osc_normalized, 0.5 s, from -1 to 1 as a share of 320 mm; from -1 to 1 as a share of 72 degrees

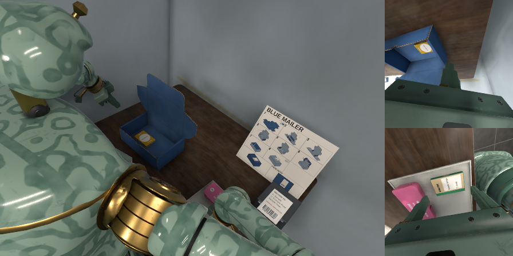R 277 -324 780, 4 12 -99, -95 32 0, 100. L 483 259 878, 41 -25 -87, 64 76 8, 0. Base. Camera -45 -363 1532, 64 31 -71, 50 -86 8

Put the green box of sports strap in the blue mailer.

[-0.015, -0.017, -0.046, 0.000, 0.000, 0.000, -0.83, 0.000, 0.000, 0.000, 0.000, 0.000, 0.000, 0.99, 0.000, 0.000, 0.000]
